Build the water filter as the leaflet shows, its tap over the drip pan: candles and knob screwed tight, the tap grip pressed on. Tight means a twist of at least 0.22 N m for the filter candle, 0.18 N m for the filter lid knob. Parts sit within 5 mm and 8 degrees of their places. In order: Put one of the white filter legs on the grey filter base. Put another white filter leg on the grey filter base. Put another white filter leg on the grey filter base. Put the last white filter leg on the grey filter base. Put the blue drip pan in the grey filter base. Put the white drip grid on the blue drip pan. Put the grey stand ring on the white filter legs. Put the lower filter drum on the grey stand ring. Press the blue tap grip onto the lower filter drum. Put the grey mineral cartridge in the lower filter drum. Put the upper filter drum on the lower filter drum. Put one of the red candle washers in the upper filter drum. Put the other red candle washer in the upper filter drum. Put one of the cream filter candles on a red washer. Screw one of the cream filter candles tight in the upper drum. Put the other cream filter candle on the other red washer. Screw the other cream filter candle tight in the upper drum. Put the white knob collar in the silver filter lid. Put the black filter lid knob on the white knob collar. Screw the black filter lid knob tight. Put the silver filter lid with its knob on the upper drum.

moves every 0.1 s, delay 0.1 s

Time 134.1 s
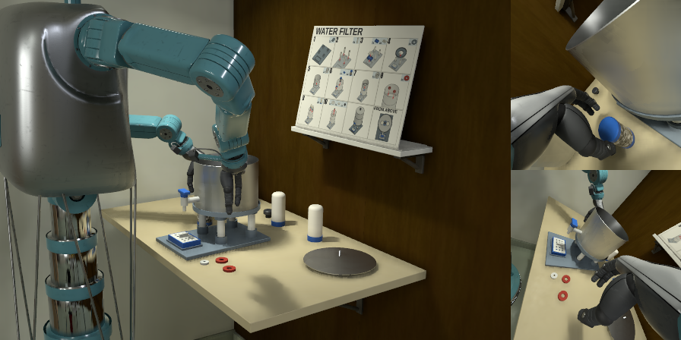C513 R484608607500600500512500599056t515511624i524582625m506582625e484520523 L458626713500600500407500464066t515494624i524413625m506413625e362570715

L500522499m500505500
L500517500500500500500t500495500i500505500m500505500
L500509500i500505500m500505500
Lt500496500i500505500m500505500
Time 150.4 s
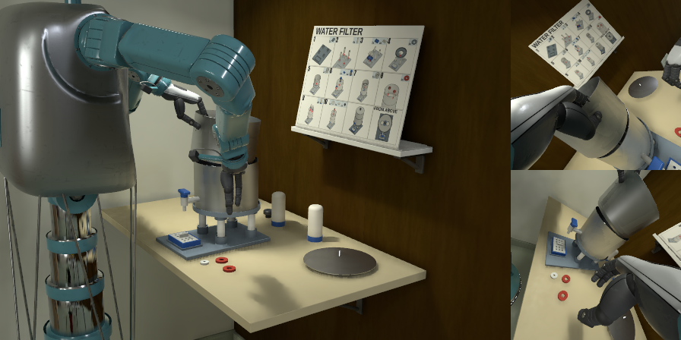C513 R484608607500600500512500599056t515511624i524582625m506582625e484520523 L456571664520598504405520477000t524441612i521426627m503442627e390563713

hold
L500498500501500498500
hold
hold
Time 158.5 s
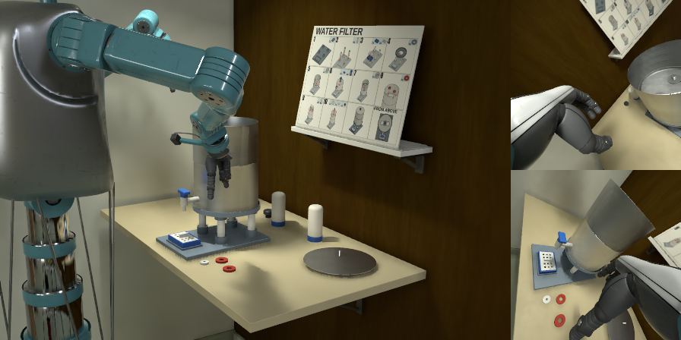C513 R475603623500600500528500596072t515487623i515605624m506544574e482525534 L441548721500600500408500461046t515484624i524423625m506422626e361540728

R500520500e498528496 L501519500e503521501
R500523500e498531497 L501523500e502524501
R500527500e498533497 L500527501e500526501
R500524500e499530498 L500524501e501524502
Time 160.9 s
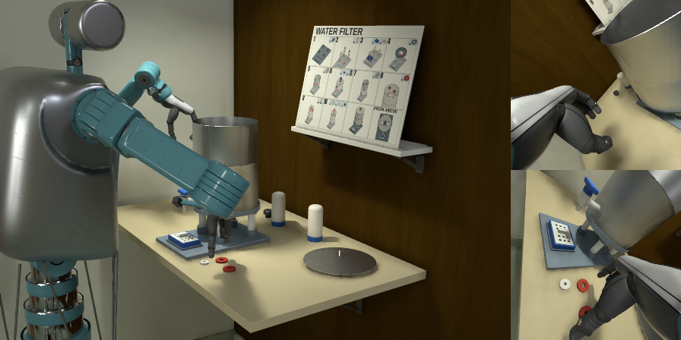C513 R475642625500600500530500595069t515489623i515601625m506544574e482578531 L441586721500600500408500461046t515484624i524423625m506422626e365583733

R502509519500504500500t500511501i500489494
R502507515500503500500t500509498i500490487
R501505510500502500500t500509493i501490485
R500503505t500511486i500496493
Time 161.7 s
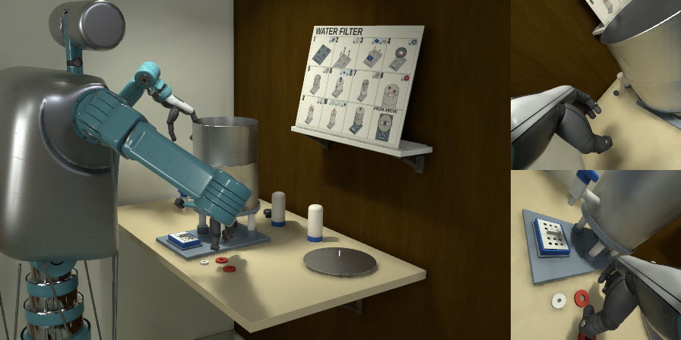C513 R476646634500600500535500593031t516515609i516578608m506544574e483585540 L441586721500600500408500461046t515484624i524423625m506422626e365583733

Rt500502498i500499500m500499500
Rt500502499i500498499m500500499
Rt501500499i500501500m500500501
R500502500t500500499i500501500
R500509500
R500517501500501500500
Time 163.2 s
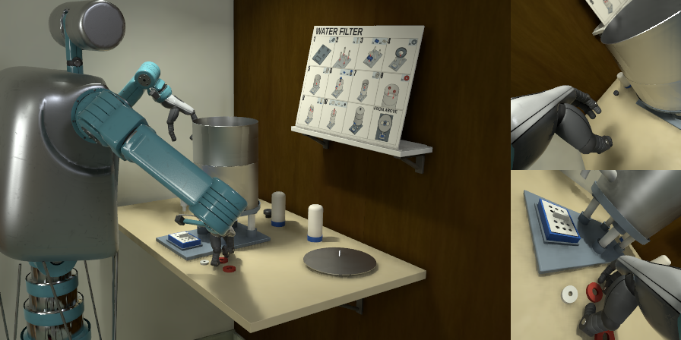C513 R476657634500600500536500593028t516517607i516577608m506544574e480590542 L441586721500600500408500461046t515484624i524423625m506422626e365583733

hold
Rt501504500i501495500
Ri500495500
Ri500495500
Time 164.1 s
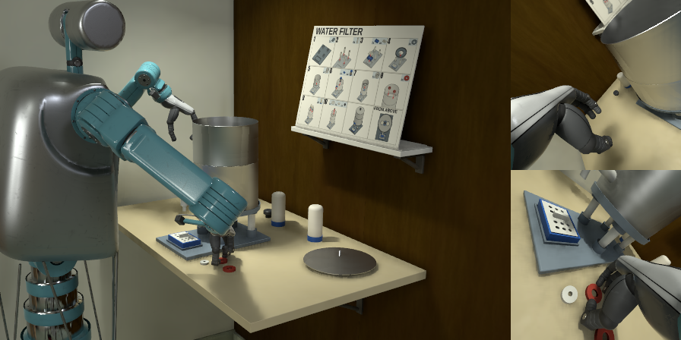C513 R476657634500600500536500593017t517523606i517567608m506543574e480590542 L441586721500600500408500461046t515484624i524423625m506422626e365583733

Rt501504499i501496498m500500497
Rm500500497
Rt500503499m500500497
R500500500m500500497
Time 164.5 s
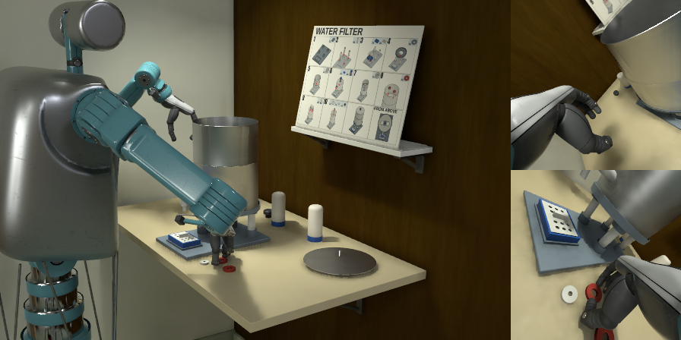C513 R476657634500600500536500593016t517524606i517567608m506544570e480590542 L441586721500600500408500461046t515483624i524423625m506422626e365583733

R500496500
R500492500m500500497
R500486500
R500480500
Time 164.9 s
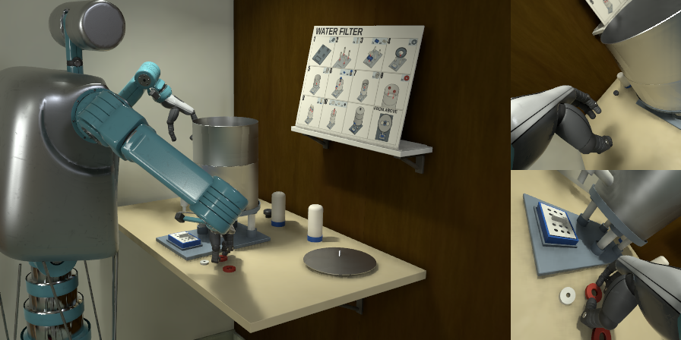C513 R476655634500600500536500593016t517525607i517567608m506544567e480589541 L441586721500600500408500461046t515484624i524423625m506422626e365583733

R500471500500501500500m500501498
R500461501500502500500
R500454500499503500500
R500449501499505500500
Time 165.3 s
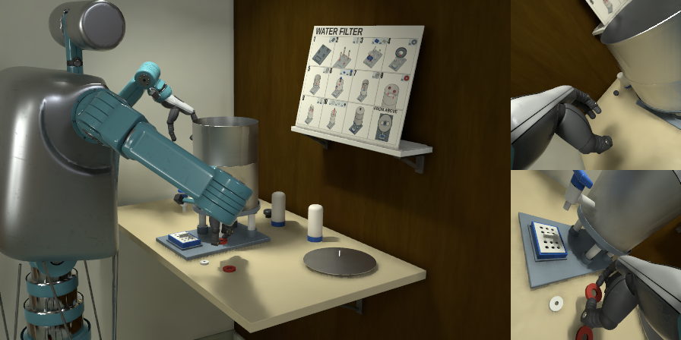C513 R476641634500600500538500592016t517525607i517568608m506545564e483584540 L441586721500600500408500461046t515484624i524423625m506422626e365583733

R500447501499505500500
R500447500498505500500
R500447500498506500500
R500447501499506500500
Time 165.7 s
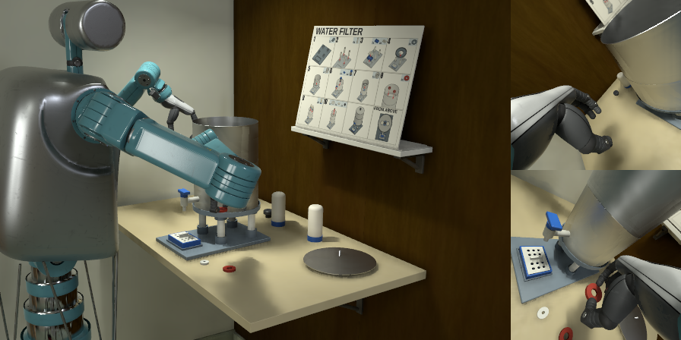C513 R476618634501600498545501589016t517525607i517568608m506545564e487576543 L441586721500600500408500461046t515484624i524423625m506422626e365583733

R500447501499505500500
R500448501498505501500
R501448502498506501500
R502447504498507500500
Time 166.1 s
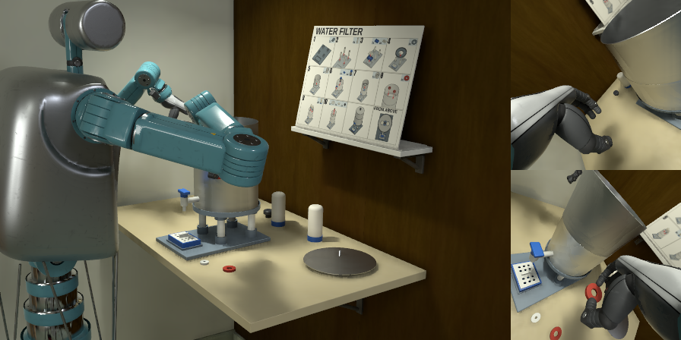C513 R476596634500600497552503585016t517525607i517567608m506545564e492567549 L441586721500600500408500461046t515484624i524423625m506422626e365583733

R502447507498508500500
R503448511498509500500e507464530
R505452518498511500500e503453531
R506457524497514501500e499446531
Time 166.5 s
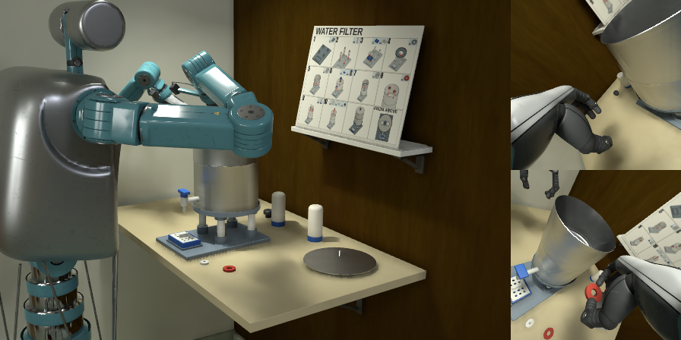C513 R478573638499600494563505578016t517525607i517567608m506545564e496554560 L441586721500600500408500461046t515483624i524423625m506422626e365583733

R507469531497516501500e494450535
R508482537497517501500e490459538
R508493541497517501500e486464541
R507499542497518501500e484472542
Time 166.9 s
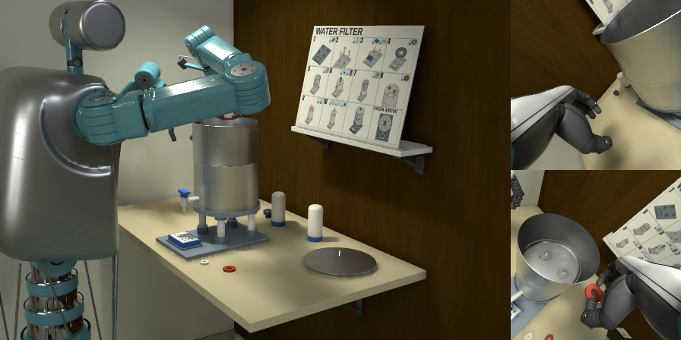C513 R480562652495599490579510560016t517525607i517567608m506545564e494533575 L441586721500600500408500461046t515484624i524423625m506422626e365583733

R507503542497518500500e481480543
R507507539498516500500e480484540
R505518528499511500500e487497529
R503526515500506500500e496507515 L500499500
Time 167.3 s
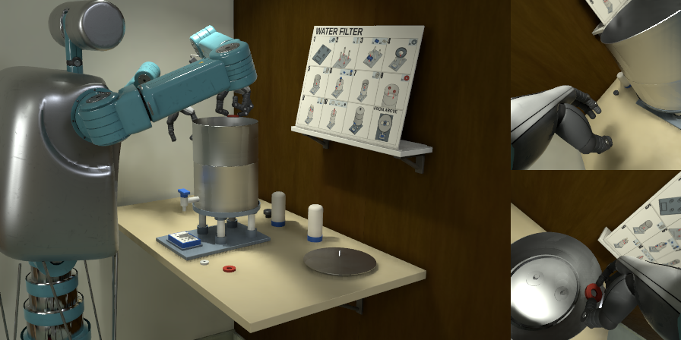C513 R483563668491599486591514538016t517525607i517567608m506545564e486523593 L441586721500600500408500461046t515484624i524423625m506422626e365583733

R501526506e502511506
R501518502e503509500
R500510500
hold
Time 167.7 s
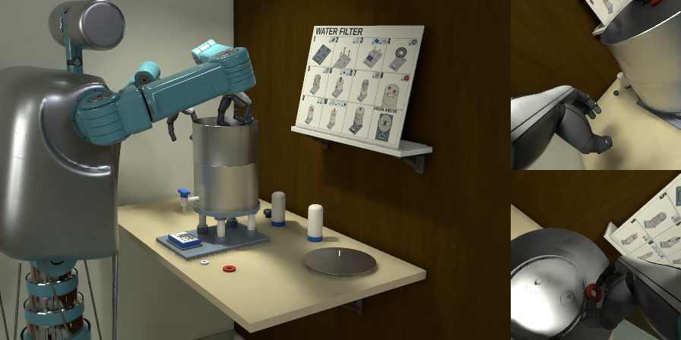C513 R483573671490599487592514535016t517525607i517567608m506545564e485526598 L441586721500600500408500461046t515483624i524423625m506422626e365582733

R500501500
hold
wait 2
R498510500
R497520501
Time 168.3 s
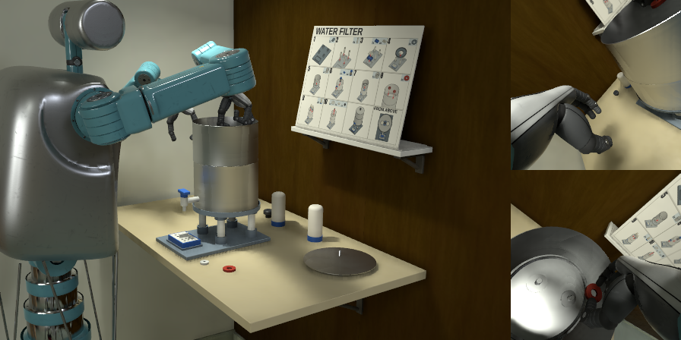C513 R483573671490599487592514536016t517525607i517567608m506545564e485526597 L441586721500600500408500461046t515484624i524423625m506422626e365582733

R498525501
R499525501
R500525500
R500524500
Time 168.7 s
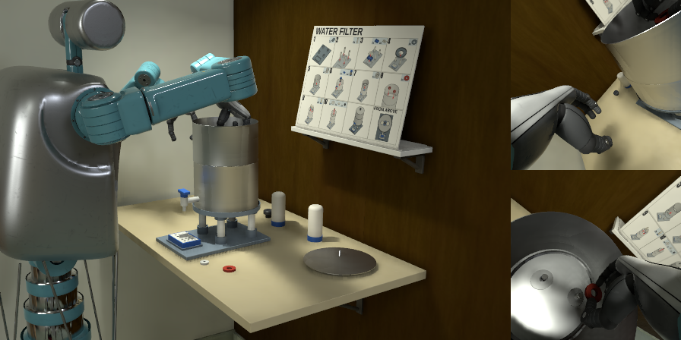C513 R482583671490599487592514536016t517525607i517567608m506545564e486531598 L441586721500600500408500461046t515483624i524423625m506422626e365582733

R500522499
R500519500
R500514500
R500509500
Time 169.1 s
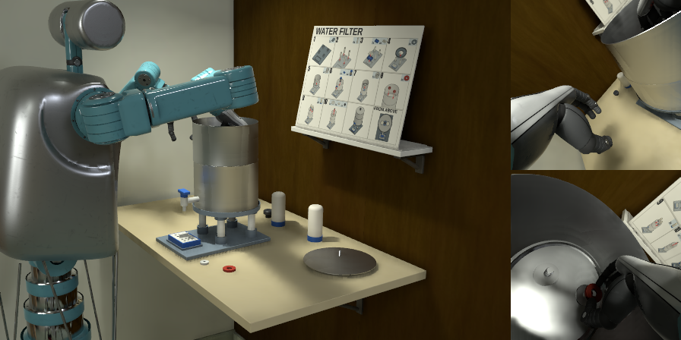C513 R482592671490599487592514536016t517525607i517567608m506545564e487536598 L441586721500600500408500461046t515484624i524423625m506422626e365582733

hold
R500501500
hold
hold
R500505500
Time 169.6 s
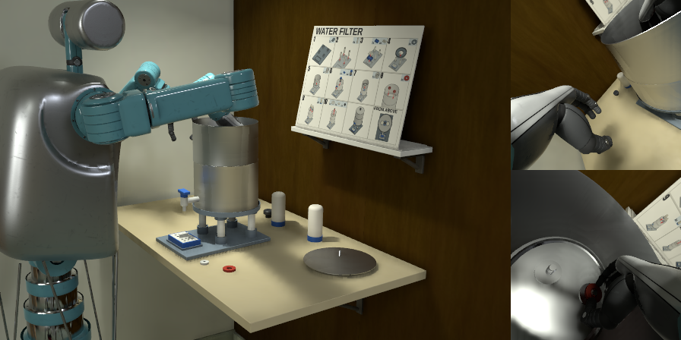C513 R482594671490599487592514536016t517525607i517568608m506545564e487537599 L441586721500600500408500461046t515484624i524423625m506422626e365582733

R500509500
R500508500
hold
hold
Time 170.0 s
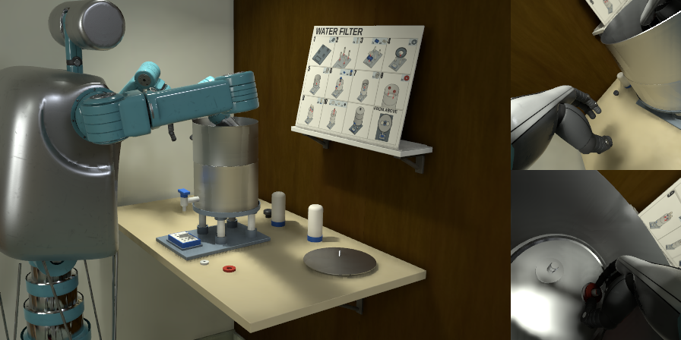C513 R482597671490599487592514536016t517525607i517568608m506545564e487538599 L441586721500600500408500461046t515483624i524423625m506422626e365582733

hold
Rt499501499i500497499
R500500500500501500500t500499500i500499500
Ri500501500
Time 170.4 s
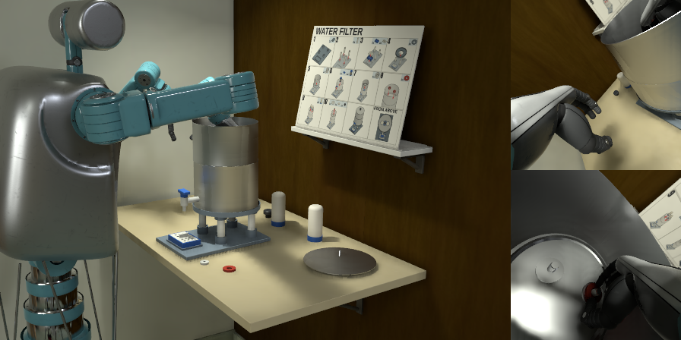C513 R482597671490599487592514536017t517525607i517568608m506545564e487538599 L441586721500600500408500461046t515484624i524423625m506422626e365582733

Rt500498500i500502500
Rt500497500i500503500
Rt499495500i499505500m500500502
Rt499495500i499506500m500499505
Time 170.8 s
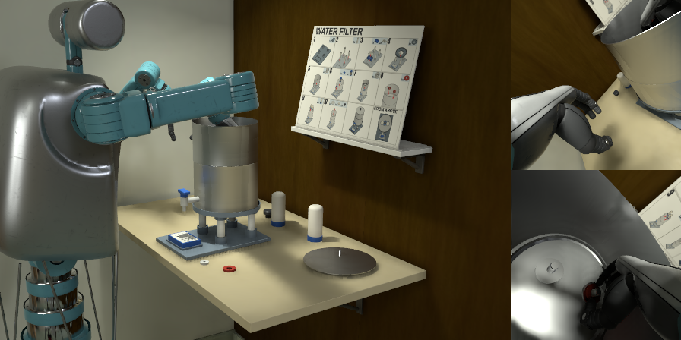C513 R482597671490599487593514535019t517523607i517570608m506545564e487538599 L441586721500600500408500461046t515484624i524423625m506422626e365582733

R500498500t499497500m500500506
R500486500m500500506
R500472500m500500505
R500464500
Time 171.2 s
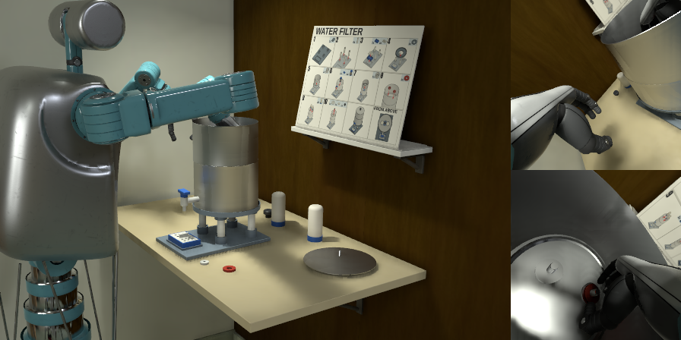C513 R482595671490599487593514535027t516518607i516575608m506544570e487537599 L441586721500600500408500461046t515484624i524423625m506422626e365582733

R500462500
R500461500m500500501
R500460500
R500460497500499500500
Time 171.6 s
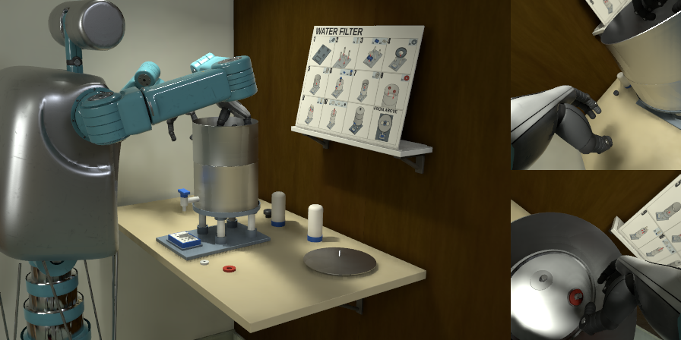C513 R483579671490599487593514535026t516518607i516576608m506544573e486529598 L441586721500600500408500461046t515484624i524423625m506422626e365582733

R502462491501497500500
R505470475502493499500
R508480459504488497500
R513492450505485497500
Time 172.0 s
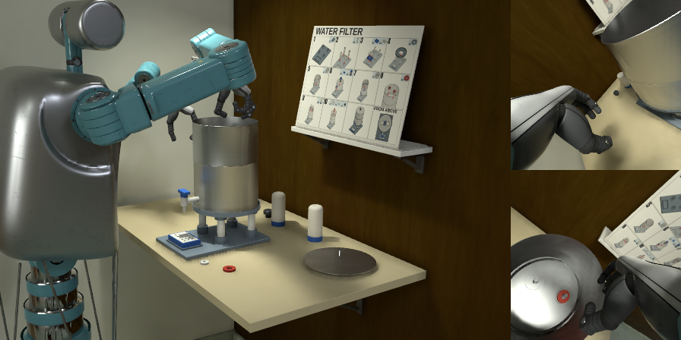C513 R483563666492599488591512540027t516518607i516576608m506544574e486522592 L441586721500600500408500461046t515483624i524423625m506422626e365582733

R516503449506484497500
R517515456505485498500
R517523465505487499500
R515522474504490499500
